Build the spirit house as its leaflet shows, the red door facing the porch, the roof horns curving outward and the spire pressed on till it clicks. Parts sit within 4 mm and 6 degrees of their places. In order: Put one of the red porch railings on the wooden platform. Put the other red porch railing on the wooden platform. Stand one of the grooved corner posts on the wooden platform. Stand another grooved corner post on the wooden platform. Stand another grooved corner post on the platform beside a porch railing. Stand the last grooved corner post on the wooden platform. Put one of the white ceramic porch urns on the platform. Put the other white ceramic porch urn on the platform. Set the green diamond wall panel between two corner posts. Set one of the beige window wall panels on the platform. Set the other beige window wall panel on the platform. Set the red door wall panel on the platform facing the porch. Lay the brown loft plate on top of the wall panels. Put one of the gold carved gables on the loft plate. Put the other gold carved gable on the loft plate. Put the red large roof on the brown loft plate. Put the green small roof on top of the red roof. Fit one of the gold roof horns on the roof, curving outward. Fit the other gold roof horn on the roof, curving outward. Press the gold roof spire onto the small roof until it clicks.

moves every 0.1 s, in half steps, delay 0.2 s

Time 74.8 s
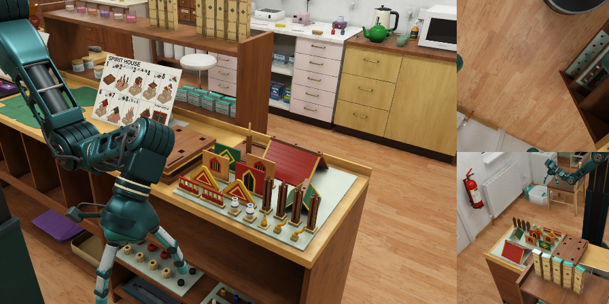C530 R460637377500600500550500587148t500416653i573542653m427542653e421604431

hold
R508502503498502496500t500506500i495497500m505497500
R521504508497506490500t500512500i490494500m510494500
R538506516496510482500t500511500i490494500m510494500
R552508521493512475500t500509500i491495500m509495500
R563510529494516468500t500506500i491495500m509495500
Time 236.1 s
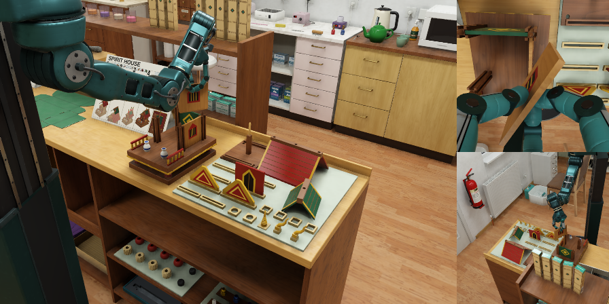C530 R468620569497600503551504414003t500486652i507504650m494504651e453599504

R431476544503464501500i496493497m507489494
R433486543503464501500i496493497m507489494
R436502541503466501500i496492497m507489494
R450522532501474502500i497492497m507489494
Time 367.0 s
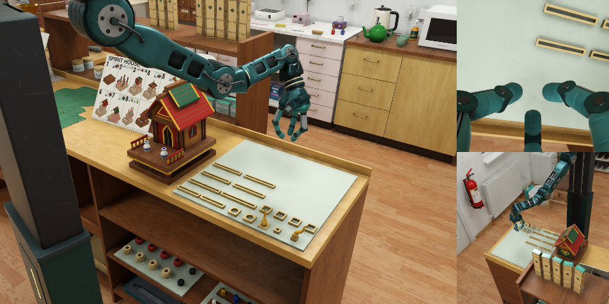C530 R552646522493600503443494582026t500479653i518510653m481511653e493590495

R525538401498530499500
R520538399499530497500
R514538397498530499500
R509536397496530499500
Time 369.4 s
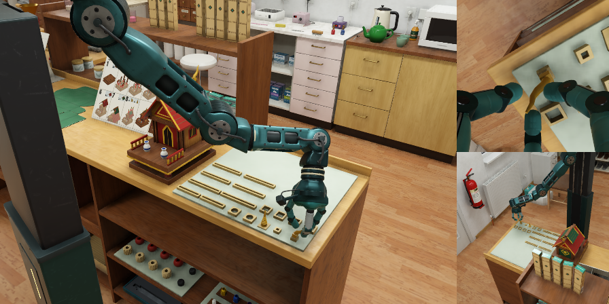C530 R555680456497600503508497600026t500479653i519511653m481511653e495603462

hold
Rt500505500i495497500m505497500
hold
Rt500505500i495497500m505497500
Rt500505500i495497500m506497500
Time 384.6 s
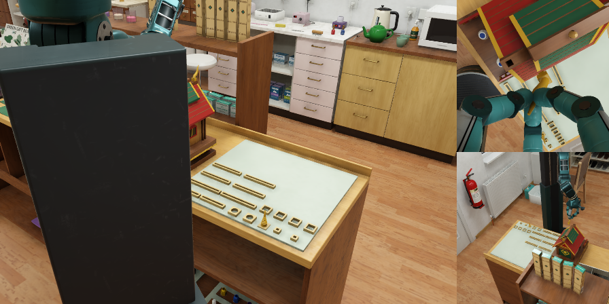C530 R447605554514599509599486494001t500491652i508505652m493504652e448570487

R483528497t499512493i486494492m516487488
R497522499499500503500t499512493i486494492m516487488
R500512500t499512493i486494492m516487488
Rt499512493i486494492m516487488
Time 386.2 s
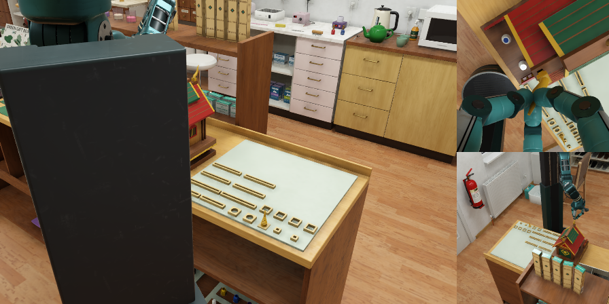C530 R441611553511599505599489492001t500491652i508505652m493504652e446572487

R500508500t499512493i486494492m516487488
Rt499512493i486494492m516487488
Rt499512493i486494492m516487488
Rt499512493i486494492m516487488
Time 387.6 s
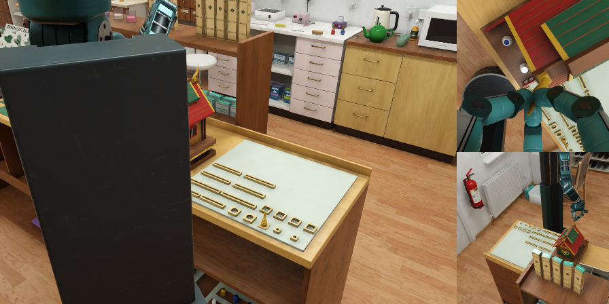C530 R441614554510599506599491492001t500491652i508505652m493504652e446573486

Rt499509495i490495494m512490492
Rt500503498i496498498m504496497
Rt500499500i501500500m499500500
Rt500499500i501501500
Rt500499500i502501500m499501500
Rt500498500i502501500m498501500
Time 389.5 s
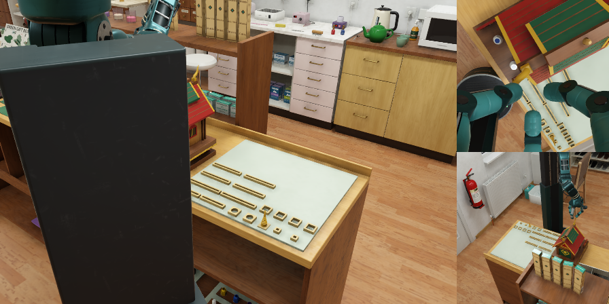C530 R450606556516598513599484498026t500479652i519511652m481511652e450571487

R599544509515470471500
R600544502514468469500
R599544496512464468500
R599544490509460467500
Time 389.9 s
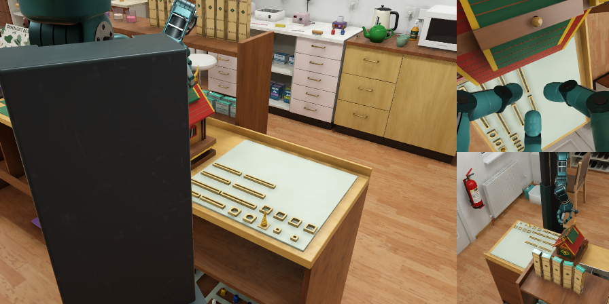C530 R472616559531590530592464515026t500479652i519511652m481511652e457578482

R597546481505458467500
R596550473500456467500
R591552464496452467500
R587554455490450469500
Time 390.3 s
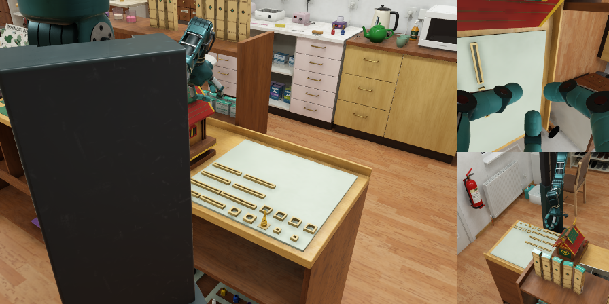C530 R494626556540580545573443538026t500479652i519511652m481511652e463587475

R578554444485448472500
R570558437481448473500
R559558428478448477500
R552558423474450481500
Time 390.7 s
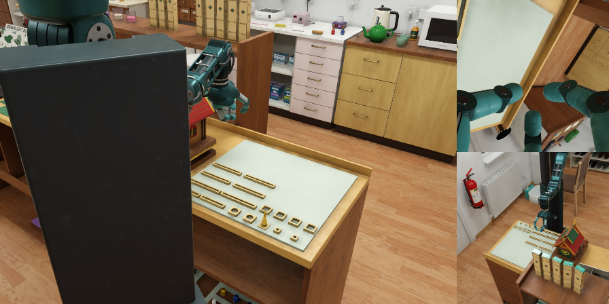C530 R512638546537576554539435565026t500479652i519511652m481511652e469595467

R545558417471452485500
R538556414470454487500
R531554409467456491500
R525550407466458494500
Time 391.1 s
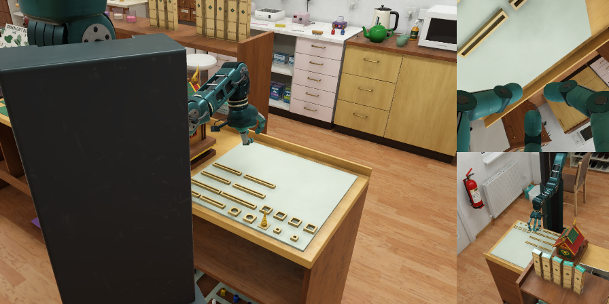C530 R523650528527582551503446584026t500479652i519511652m481511652e472601458

R520548405466460498500
R517544404465464501500
R514540401466466503500
R509536401465466505500
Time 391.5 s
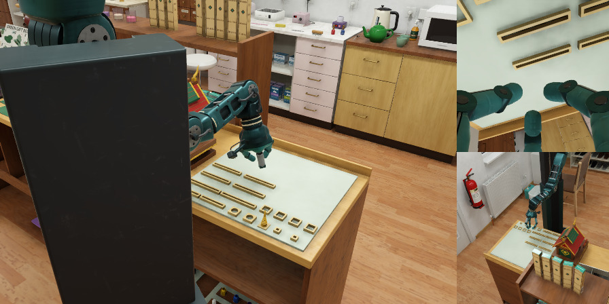C530 R528662507516592536474469591026t500479652i519511652m481511652e473607450

R505532405466468507500
R503524415469474505500
R501518427474478505500
R501514440478484506500
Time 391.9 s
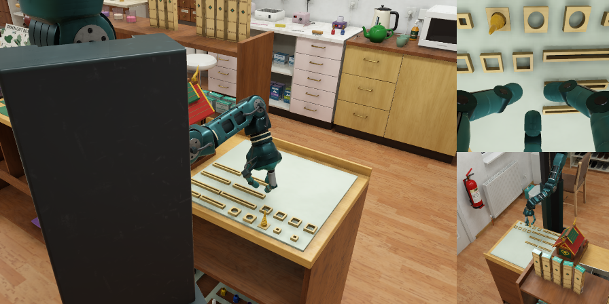C530 R529669486505599515452489587026t500479652i519511652m481511652e473611444

R500508458485488505500
R500506471491492504500
R500502485495496503500
hold
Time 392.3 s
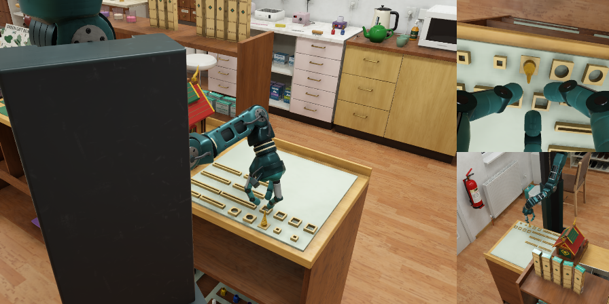C530 R529672474500600501443499582026t500479652i519511652m481511652e472612441

hold
hold
R500520504
R503542505501500497500
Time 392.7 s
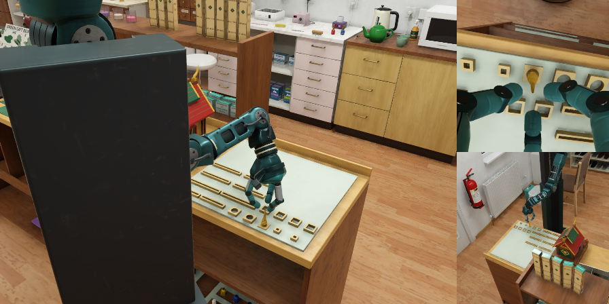C530 R529672473500600500442500581026t500479652i519511652m481511652e472612441

R502554504
R501554502
R500542500
R500526500
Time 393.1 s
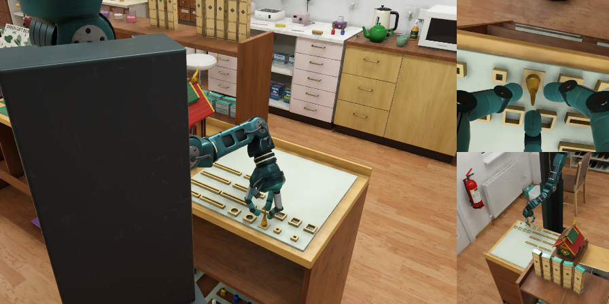C530 R529682473500600500442500581026t500479652i519511652m481511652e473611442

R500512500
hold
hold
Rt500502500i498499500m502499500
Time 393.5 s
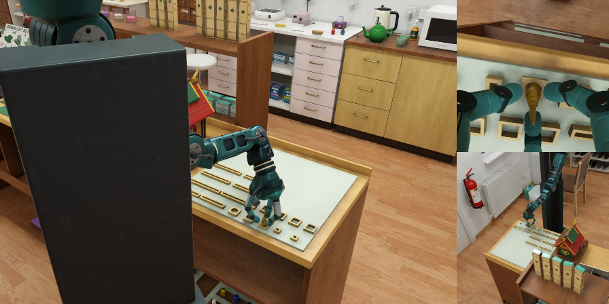C530 R529686474501600500442500581026t500479652i519511652m481511652e474610443

Rt500504500i496498500m504498500
hold
Rt500504500i496498500m504498500
Rt500504500i496498500m504498500
Rt500504500i496498500m504498500
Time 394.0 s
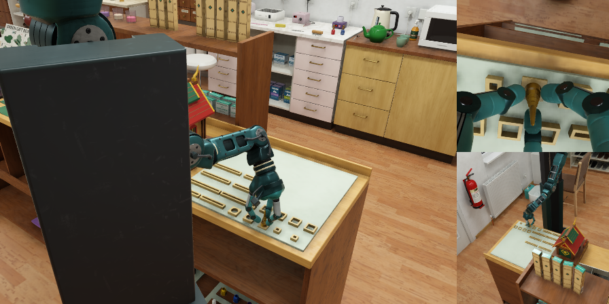C530 R529686474501600500442500581018t500483652i515509652m485509652e474610443

Rt500504500i496498500m504498500
Rt500504500i496497500m504498500
Rt500501500i499499499m501500500
Rt500505497i492495495m507496496
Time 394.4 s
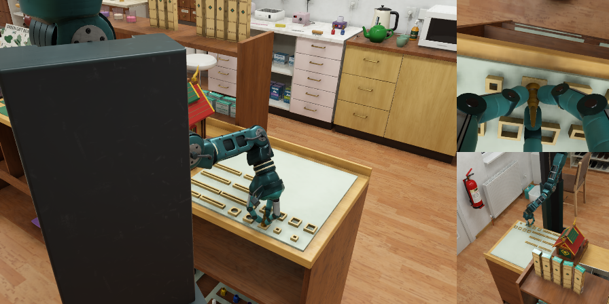C530 R529686473501600500442500581011t500487653i512507653m488507653e474610443

Rt500511494i485491490m514492491
Rt500515491i481489487m519489487
R500498500t500514492i482489488m518490488
R500488500t500509496i487493493m512493493
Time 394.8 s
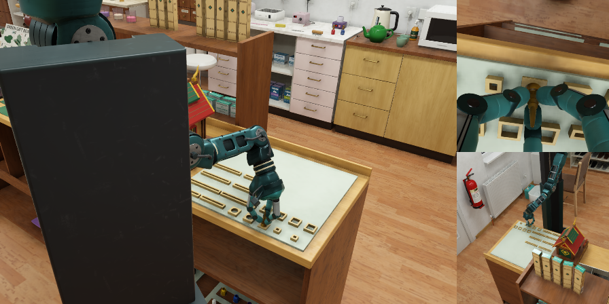C530 R529686474501600500442500581008t500488652i511506652m490506652e474610443

R499476503
R493460514500492500500
R488446527500482500500t500509495
R484438541500472500500
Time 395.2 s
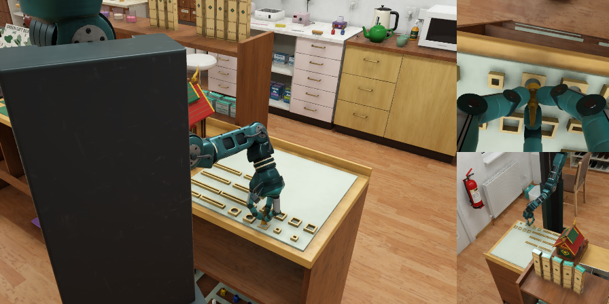C530 R529681475501600500440500580008t500487652i511506652m490506652e473611442

R477434550500464500500
R477432555500462500500
R477432555498462501500t500510495i487492492m513493492
R477432555500462500500t500509496i488492493m512493493
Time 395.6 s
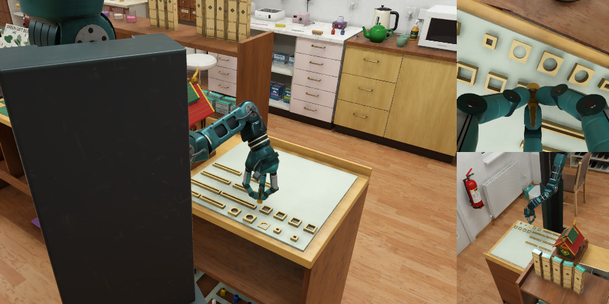C530 R525667485501600500423500563008t500488652i511506652m490506652e469612445

R477432555501462502500
R477432555501464502500t500509495
R477430555500464500500
R475430556500462500500
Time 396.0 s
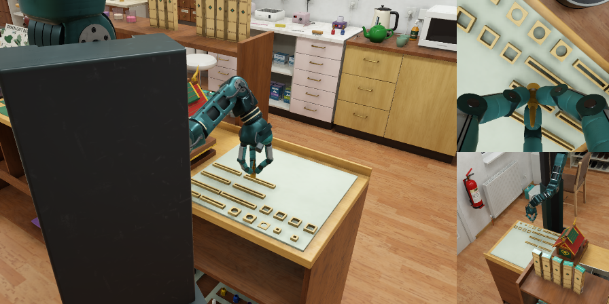C530 R520652497500600500408500539008t500487652i511506652m490506652e467609450

R477432555500462500500
R477432555500462500500
R477432555501462502500
R477432555501462502500
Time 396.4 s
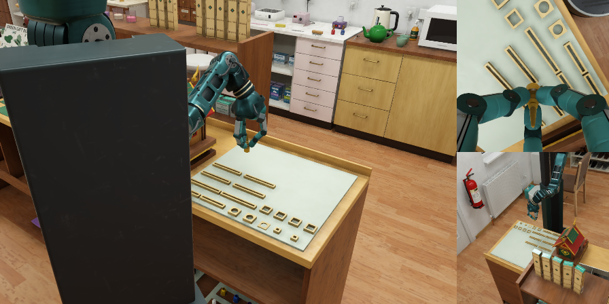C530 R515637509501600500401501512008t500487651i511506652m490506652e467604458

R477432555500462500500
R477432555502462499500
R477430555503464501500
R477430555501464502500
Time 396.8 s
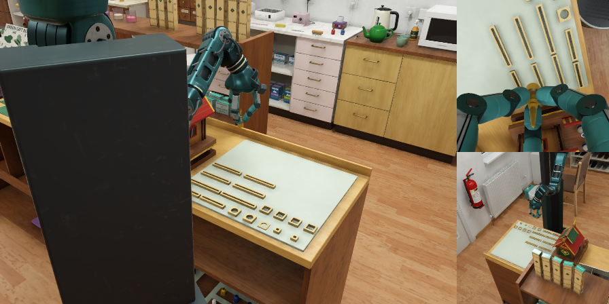C530 R510622521500600500401500483008t500488651i511506652m490506652e467597466

R477432555500462500500
R478436552500464500500
R480442547500468500500
R483452539502474499500
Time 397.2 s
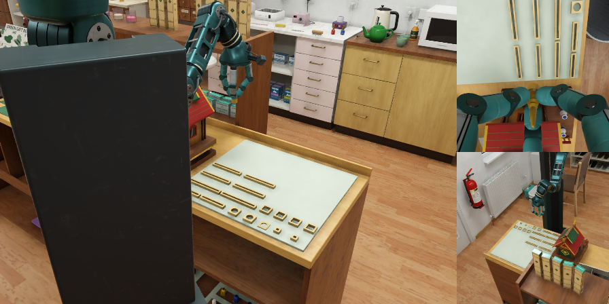C530 R505608533500600500410500457008t500488651i511506652m490506652e467586474

R487464528503480501500
R493478514
R498492505500496500500
R500500500
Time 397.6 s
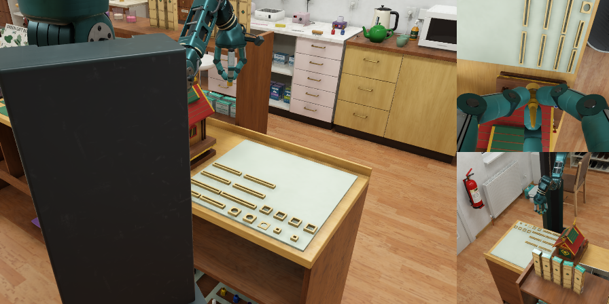C530 R502599539500600501417500444008t500488651i511506652m490506652e467579478

hold
B501500501
B509500506
B523500516
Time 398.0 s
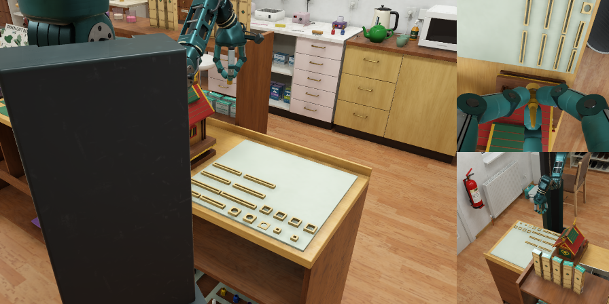C530 R502599539500600500418500443008t500488651i511506652m490506652e467579478

B538501527
R489506514 B549502536
B554502539
B553502536
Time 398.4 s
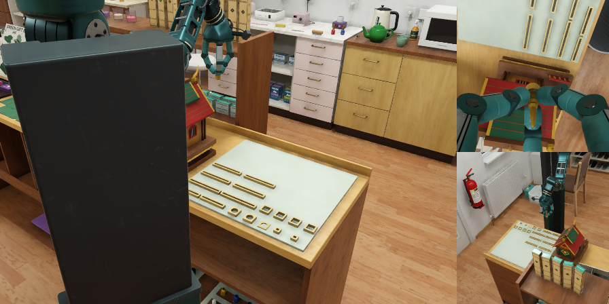C530 R485599554499600501422500437008t500488651i511506652m490506652e454579492

B545501531
B532501523
B516500512
R511494489
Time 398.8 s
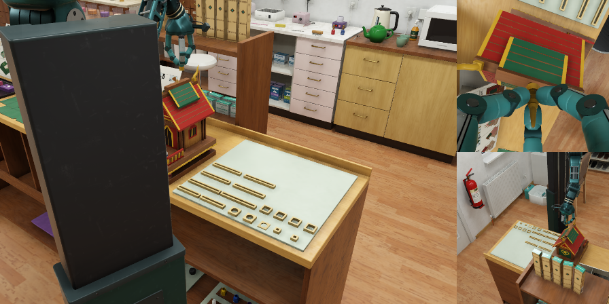C530 R457600577500600500428500430008t500488651i511506652m490506652e434579509

Ri488492493
Ri488492493
Ri488492493
Ri488492493
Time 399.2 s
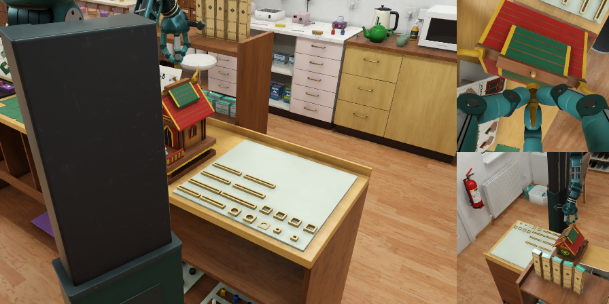C530 R458599575500600501429500430008t500488651i511506652m490506652e433579510

Ri488492493
R499500498i488491493
Ri488491493
Ri488491493
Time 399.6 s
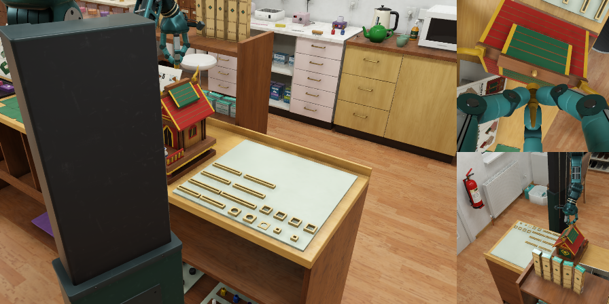C530 R457600576500600500429500430008t500488651i511506652m490506652e433579510

Ri488491493m512492493
R498510501i488491493m512492493
R500522500501500502500i488491493m512492493
R501530498i488491493m512492493
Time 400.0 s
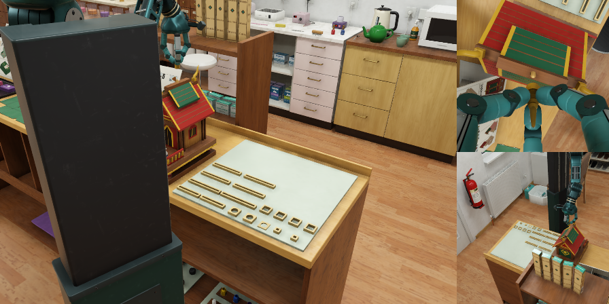C530 R457600576500600501429500430008t500488651i511506652m490506652e433579510

R503530497501500504500i488491493m512492493
R503526497i488491493m512492493
R501520498t500509496i488491493m512492493
R500510500i488491493m512492493
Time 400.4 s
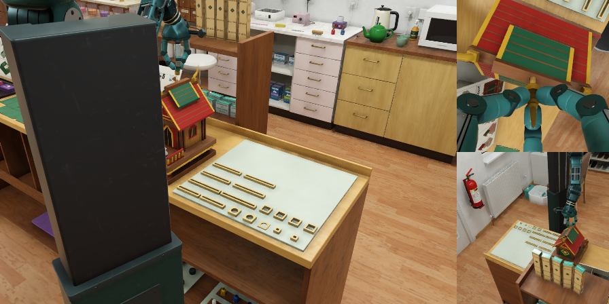C530 R458606575497600501429499430008t500488651i511506652m490506652e434583508

Ri488491493m512492493
Ri488491493m512492493
Ri488491492m512492492
Ri488491492m512492492
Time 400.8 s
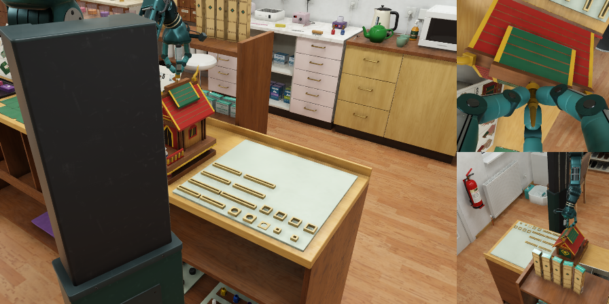C530 R458608576498600501429499430008t500487652i511506652m490506652e434584507

R498500501i488491492m512492492
R496502501498500499500i489491493m511492493
R497504503i489491493m511492493
Ri489491493m511492493
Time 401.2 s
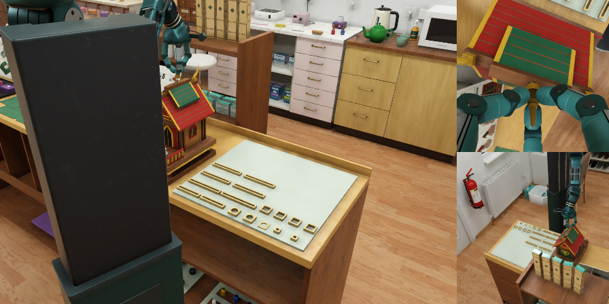C530 R457608576498600500429499430008t500487652i511506652m490506652e433584508

R498502501i489491493m511492493
Ri489491493m511492493
R499504498i489491493m511492493
R499508498i489491493m511492493
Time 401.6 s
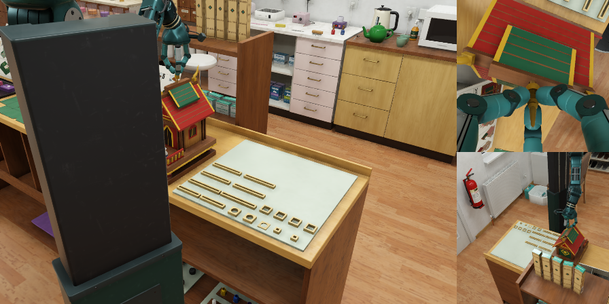C530 R457609576498600500429499430008t500487652i511506652m490506652e433583508

R500510500i489491493m511492493
R500510500i489491493m511492493
R500512500i489491493m511492493
R500512500i489491493m511492493
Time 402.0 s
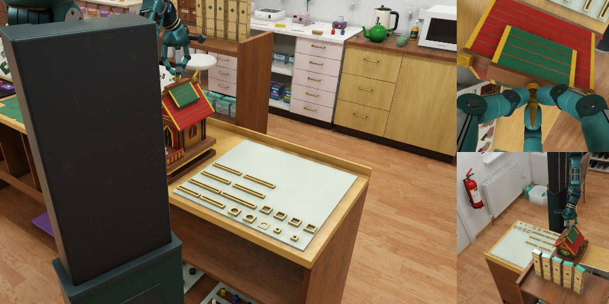C530 R457610576498600500429499430008t500487652i511506652m490506652e433584507

R500508500i489491493m511492493
Ri489491493m511492493
Rt500511495i487490492m513491492
Rt500511494i487490491m513491491
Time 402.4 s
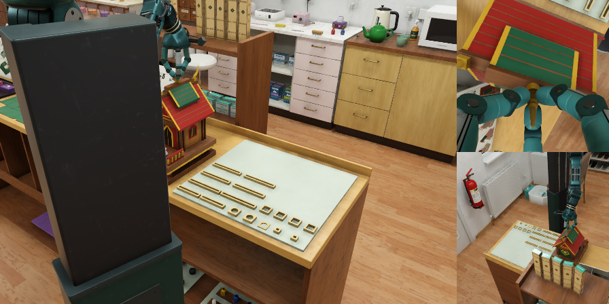C530 R457612576498600500429499430008t500487652i511506652m490506652e433585507

Rt500510495i488490492m512491492
R500506500t500516491i480486486m520487486
R499512498t500521487i475483480m525484480
R499516498i474483480m526484480
R500520500i475483480m525484480
R500522500i475483480m525484480
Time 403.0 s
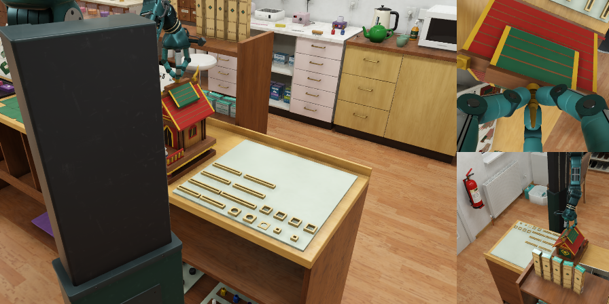C530 R457612576498600501429499430007t500488651i511506652m490506651e433586506

R500524500i475483480m525484480
R500526500i475483481m525484481
Ri475483481m525484481
R500528500i473485480m526485480
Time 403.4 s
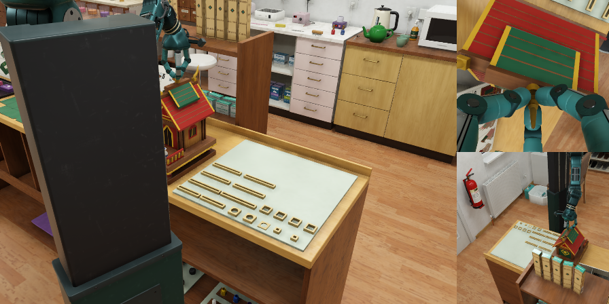C530 R457613576499600501429500430007t500488651i510506651m490506651e433586506

R500530500
hold
hold
R501510504498500501500
R500514500496500501500
